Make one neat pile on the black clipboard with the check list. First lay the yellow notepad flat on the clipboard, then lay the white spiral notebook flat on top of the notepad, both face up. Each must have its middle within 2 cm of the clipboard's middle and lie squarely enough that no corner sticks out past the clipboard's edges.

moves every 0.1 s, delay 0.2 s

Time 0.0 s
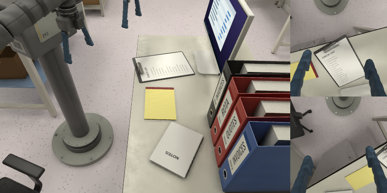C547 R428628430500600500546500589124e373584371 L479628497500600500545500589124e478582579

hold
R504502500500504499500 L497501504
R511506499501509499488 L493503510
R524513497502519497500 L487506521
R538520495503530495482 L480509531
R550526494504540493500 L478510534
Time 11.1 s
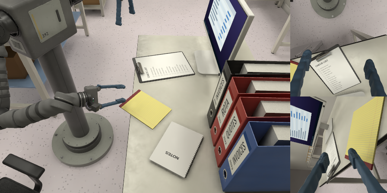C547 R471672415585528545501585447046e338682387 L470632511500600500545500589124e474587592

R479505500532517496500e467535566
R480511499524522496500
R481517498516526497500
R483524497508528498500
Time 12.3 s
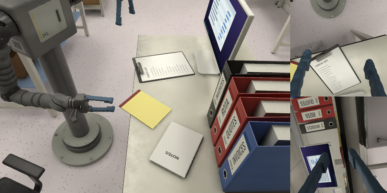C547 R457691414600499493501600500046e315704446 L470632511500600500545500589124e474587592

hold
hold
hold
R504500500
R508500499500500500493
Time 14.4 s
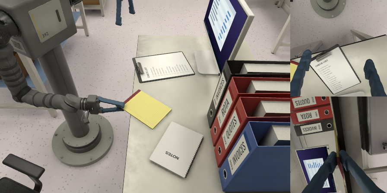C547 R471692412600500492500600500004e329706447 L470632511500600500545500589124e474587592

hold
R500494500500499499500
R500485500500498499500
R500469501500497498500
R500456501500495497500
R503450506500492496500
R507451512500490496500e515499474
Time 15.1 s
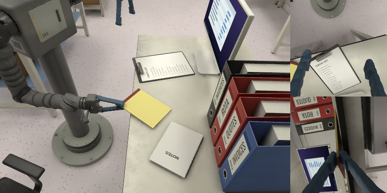C547 R471689412600500494500600500004e330706446 L470632511500600500545500589124e474587592

R514460525500486497500e518497469
R521471537500483498500e523496466
R527481548500479499500
R531488554500477500500
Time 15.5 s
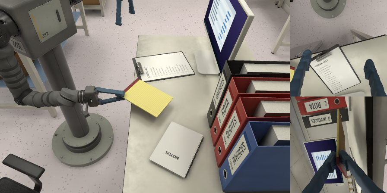C547 R473673416600497504503600500004e335706440 L470632511500600500545500589124e474587592

R532492557500477500500
R532495558499477500500
R532495558499477500500
R532496558500476500500
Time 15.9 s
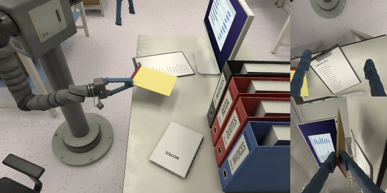C547 R483668432596496528503600501004e345703429 L470632511500600500545500589124e474587592

R533497558499477501500
R532498557499477502500
R531499556497479503500
R529501552497481504500
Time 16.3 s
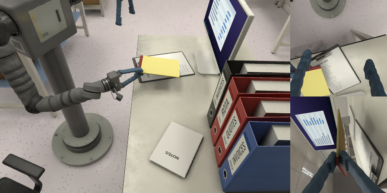C547 R493667451585497552503600502004e360698422 L470632511500600500545500589124e474587592

R523501542497485503500
R517501531498489502500e532484505
R510501518e519491505
R505500509500497501500e509496504
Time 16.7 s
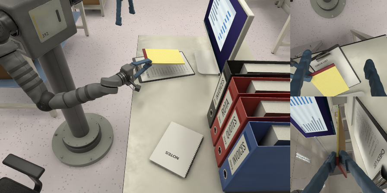C547 R503667468571502570499600499004e377691420 L470632511500600500545500589124e474587592

Re503499502
hold
hold
R500505500500500500500
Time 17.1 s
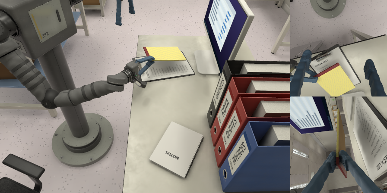C547 R505667473567503574498600497004e382688421 L470632511500600500545500589124e474587592

R500510499499500500500
R500518500498500501500
R500523500497500502505
R500524500495500504500
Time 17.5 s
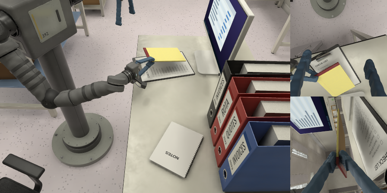C547 R506669473567504574497600497004e381688421 L470632511500600500545500589124e474587592

R500521500493500507521
R500515500489500510500
R500509501486500513529
R500505500483500515500
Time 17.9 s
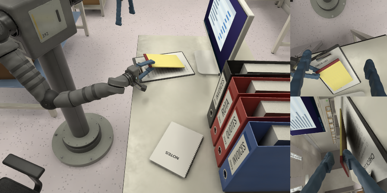C547 R506677473566512574492599491027e381688420 L470632511500600500545500589124e474587592

R501503500482500516527
R501503499482500516500
R500505499482500516500
R500506499482500516500
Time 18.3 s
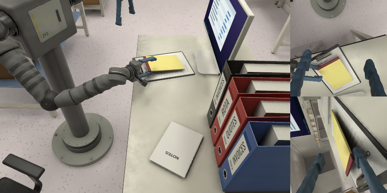C547 R506679473562536569476593473070e386681412 L470632511500600500545500589124e474587592

R499508499481500517500
R500509499481500517500
R499509499481500517500e532459501
R499509499481500516500
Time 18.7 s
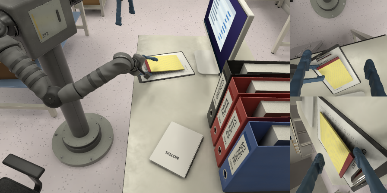C547 R506681473553560560460580455070e395669407 L470632511500600500545500589124e474587592

R499508499481500516500
R499508499481500517500
R499508498481500517500
R499507498482500517500
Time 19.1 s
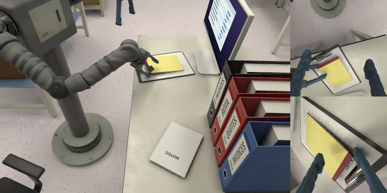C547 R505684473541580545447561441070e405656408 L470632511500600500545500589124e474587592

R499507497482500516504
R498505497485500513500
R497503497488500510514
R497502497492501506500
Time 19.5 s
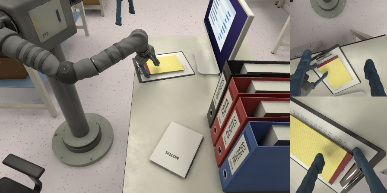C547 R505687473524593528438537431070e416642415 L470632511500600500545500589124e474587592

R498500497
R499500498
hold
hold
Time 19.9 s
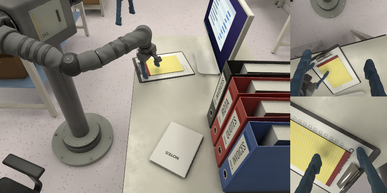C547 R504687472518596519435526428084e420635420 L470632511500600500545500589124e474587592

R500493499
R500484496
R502474487
R504469475
R508472458499499499500
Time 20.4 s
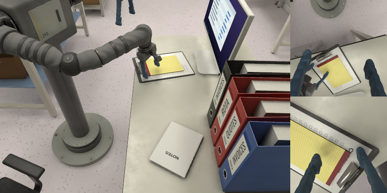C547 R504686471518597519435526428084e420633420 L470632511500600500545500589124e474587592

R510479444498498497500
R512487434495497494500
R513492429493496491500e486497468
R513496427490495490500
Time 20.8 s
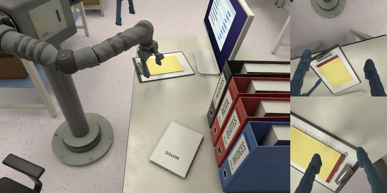C547 R506676460519597518436526428084e419627414 L470632511500600500545500589124e474587592

R513499427489494488500
R513500426488494488500
R513500426488494488500
R514499426488494488500
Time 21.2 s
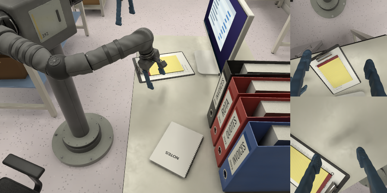C547 R510674439527596512442526423084e414626404 L470632511500600500545500589124e474587592

R514499426487494488500
R513499426487494489500
R513499426487495489500
R513499426486495489500
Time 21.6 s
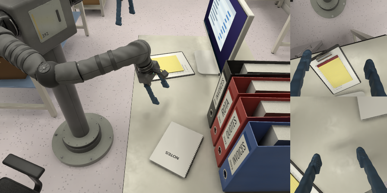C547 R515674412540592500452521415084e408627395 L470632511500600500545500589124e474587592

R513499426486495489500
R513499426485495489500
R513500427486495490500
R512505434487496491500
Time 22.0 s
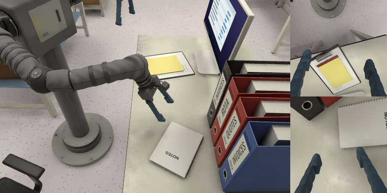C547 R519674388551585490460513409084e403628389 L470632511500600500545500589124e474587592

R510511444489497492500
R507520460492498494500
R505527475494499496500
R502528489
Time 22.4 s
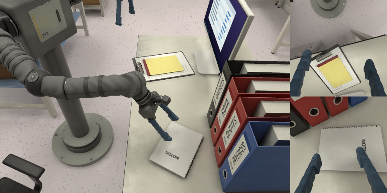C547 R523675366560578481465504406084e401630387 L470632511500600500545500589124e474587592

R502523496
R501514499
hold
hold
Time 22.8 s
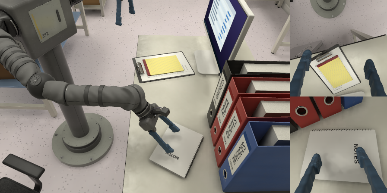C547 R524683359563575478467500406084e401634388 L470632511500600500545500589124e474587592

hold
R500501500
R500503500
R499505500
R499507500
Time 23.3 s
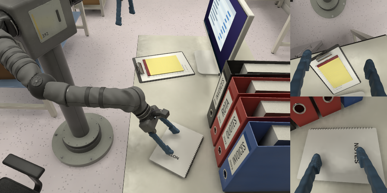C547 R524685359563574477466500406084e401635389 L470632511500600500545500589124e474587592

R500507500
R500508500
R500508501
R500500500
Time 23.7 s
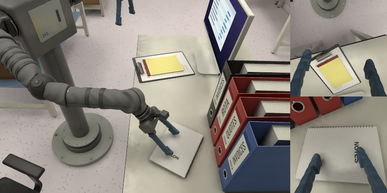C547 R524687359563575477466500406084e401636389 L470632511500600500545500589124e474587592

hold
hold
hold
hold
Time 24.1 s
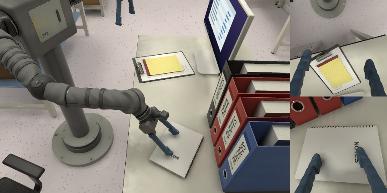C547 R524687359563574477466500406084e401636389 L470632511500600500545500589124e474587592

hold
R500503501
R500506501
hold
hold
R500506500
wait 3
R497506505500502500500
R494506510500505500500
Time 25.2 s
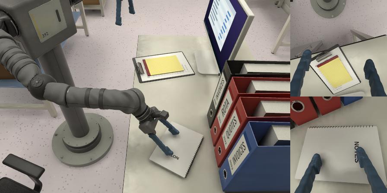C547 R524687359563574477466500406084e401636389 L470632511500600500545500589124e474587592

R488506520500510500500e490501489
R483506528501514501500e490494487
R479506534501517501500e493486488
R476506538501519501500e498480492
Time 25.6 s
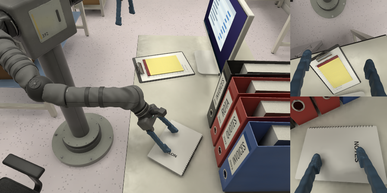C547 R522687363562574473460500408084e399637387 L470632511500600500545500589124e474587592

R474506539501520501500e504475497
R473506540501521501500e510471503
R473506540501521501500e515469509
R473506540501521501500e519467515
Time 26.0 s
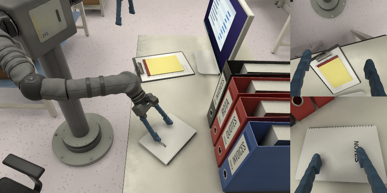C547 R515687375555573461442500419084e397631384 L470632511500600500545500589124e474587592

R473506540501521501500e522467520
R473506540501521501500e524467526
R473506540501521501500e526468531
R473506540502521502500e526469535
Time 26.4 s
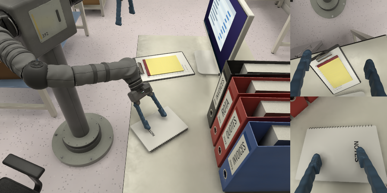C547 R508687386546573450427500432084e403620387 L470632511500600500545500589124e474587592

R472506540502522501500e525471539
R472506540501522501500e523478539
R473506540501521501500e521487537
R474506538501519501500
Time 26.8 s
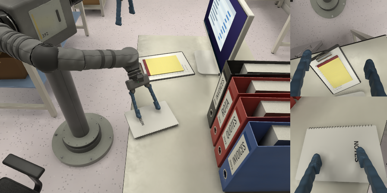C547 R499687400532574440412500453084e411609397 L470632511500600500545500589124e474587592

R479506531501516501500
R484506524501512501500
R490506514
R494506508
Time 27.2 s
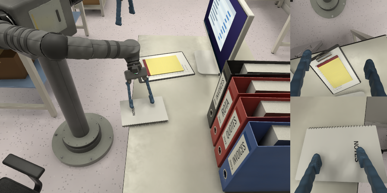C547 R492687411519574435404500472084e417605408 L470632511500600500545500589124e474587592

hold
hold
hold
R497499502
R496492501502500500500
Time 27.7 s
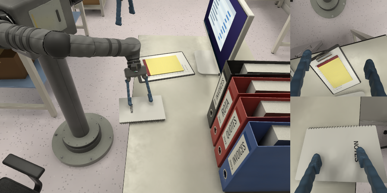C547 R490687413516574434403500476084e418605411 L470632511500600500545500589124e474587592

R494481496505498499500
R491472489508495496483
R485472482516490493500
R480478476522485490463
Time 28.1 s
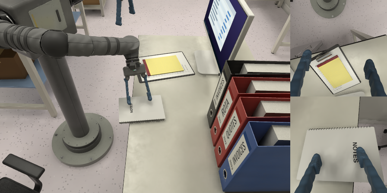C547 R489684413518575437403501475084e417603409 L470632511500600500545500589124e474587592

R476484471528481488500
R474489469531478486462
R472492469532477485500
R471495468532476484500
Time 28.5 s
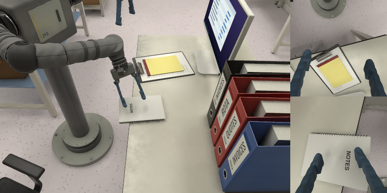C547 R484678407532584456408516464075e400599385 L470632511500600500545500589124e474587592

R471497468532476484500
R471499467533477483500
R472501467532478483500
R473503467531479482500
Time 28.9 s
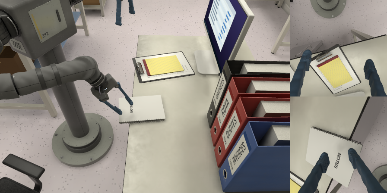C547 R473676396553585504427548452046e366612362 L470632511500600500545500589124e474587592

R477507471530482479500
R481512475529485477500
R487518481528490473500
R492524487527494471500
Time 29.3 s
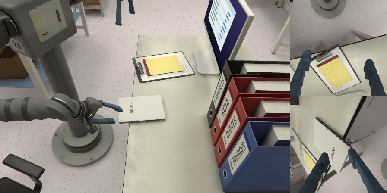C547 R464678387562565544450576459046e342626358 L470632511500600500545500589124e474587592

R496529492527498470500
R497530494525500471500
R498527495521502475500
R498521496516502481500
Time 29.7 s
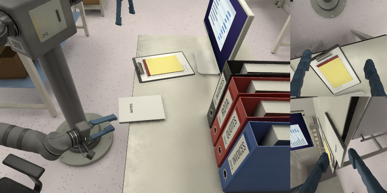C547 R462685383571528564479596482046e337644362 L470632511500600500545500589124e474587592

R499513498511502488500
R499507499
hold
hold
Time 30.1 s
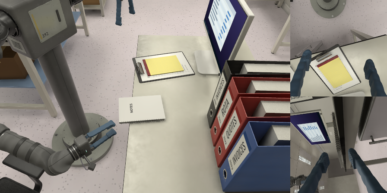C547 R461691382575503566498600498046e340660369 L470632511500600500545500589124e474587592

hold
R503500503
R507500506500500500496
R513499512
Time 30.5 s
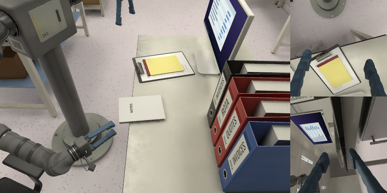C547 R461692382576500565500600500046e340661370 L470632511500600500545500589124e474587592

R517500516500500500491
R520500519
R521500520
R518499517
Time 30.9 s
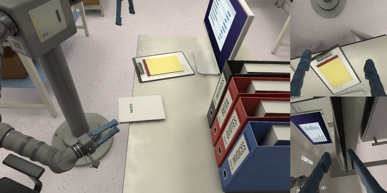C547 R465692386576500565500600500037e342662371 L470632511500600500545500589124e474587592

R513499513
R507499507
R504500503500500500497
hold
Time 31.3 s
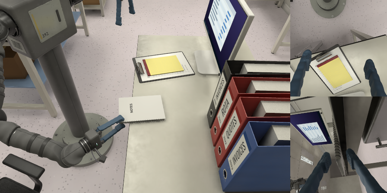C547 R470692391576500565500600500037e346664372 L470632511500600500545500589124e474587592

R501500500500500500463
hold
hold
hold
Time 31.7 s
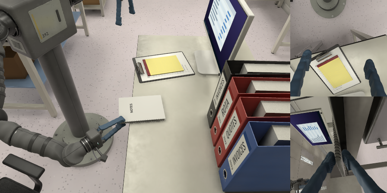C547 R471691391576500565500600501012e347664372 L470632511500600500545500589124e474587592

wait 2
R499493500
R499484500500500499500
R499466500501500498500
R500452501502499497500
R502444505503499496500
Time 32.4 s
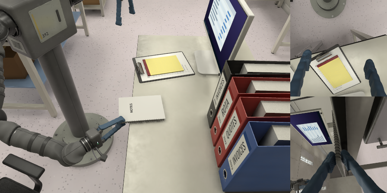C547 R471690391576500565500600500012e346663372 L470632511500600500545500589124e474587592

R505445513503498496500
R511455527e503488494
R517468542502497498500e510494498
R522479555501497499500e518500503
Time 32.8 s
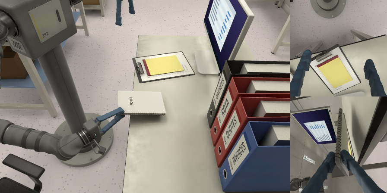C547 R472674393575498566502600502012e343658368 L470632511500600500545500589124e474587592

R525487563501496499500
R526490567
R527494569501497499500
R527494570501497499500
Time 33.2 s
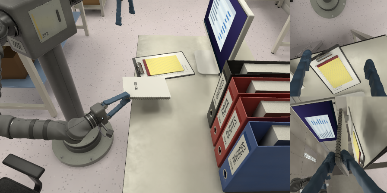C547 R478666408573497568502600502012e348657368 L470632511500600500545500589124e474587592

R527494570501497499500
R527494569501497499500
R527495569500497499500
R527496568499497500500
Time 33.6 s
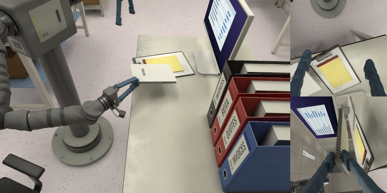C547 R487664431571497570502600502012e359660373 L470632511500600500545500589124e474587592

R526498567499497501500
R525499564498497502500
R523500559498497502500
R519501548498498502500
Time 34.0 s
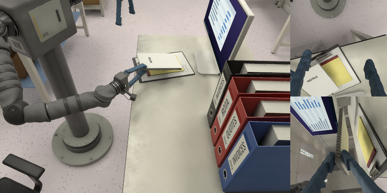C547 R497663453569498572501600501012e373660379 L470632511500600500545500589124e474587592

R514501535498499501500
R508500520
hold
hold
